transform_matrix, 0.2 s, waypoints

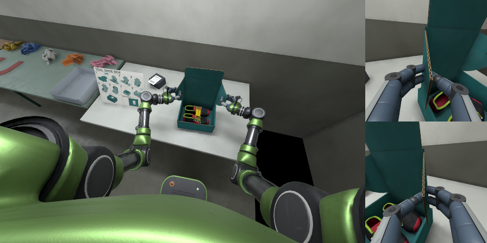R 696 -164 1034, 84 49 -25, 50 -87 0, 0, tips 0 -8 143, 12 7 146, -12 7 145. L 697 150 1033, 83 -49 -25, -51 -86 0, 0, tips 0 7 143, 12 -9 146, -12 -9 145. Base. Camera 100 12 1668, 49 9 -87, 18 -98 0
right matrix: 0.213 0.501 0.839 0.696 0.123 -0.866 0.485 -0.164 0.969 0.000 -0.247 1.034; gripper: 0.000; thumb: 0.000 -0.008 0.143; index: 0.012 0.007 0.146; middle: -0.012 0.007 0.145
left matrix: 0.213 -0.507 0.835 0.697 -0.126 -0.862 -0.492 0.150 0.969 0.000 -0.248 1.033; gripper: 0.000; thumb: 0.000 0.007 0.143; index: 0.012 -0.009 0.146; middle: -0.012 -0.009 0.145
base: 0.000 0.000 0.000

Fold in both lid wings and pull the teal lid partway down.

right matrix: 0.218 0.407 0.887 0.692 0.099 -0.913 0.395 -0.141 0.971 0.002 -0.239 1.035; thumb: 0.000 0.000 0.140; index: 0.012 -0.004 0.141; middle: -0.012 -0.001 0.141
left matrix: 0.227 -0.407 0.885 0.692 -0.101 -0.914 -0.394 0.127 0.969 0.000 -0.248 1.034; thumb: 0.000 -0.001 0.140; index: 0.012 0.002 0.141; middle: -0.012 -0.005 0.144
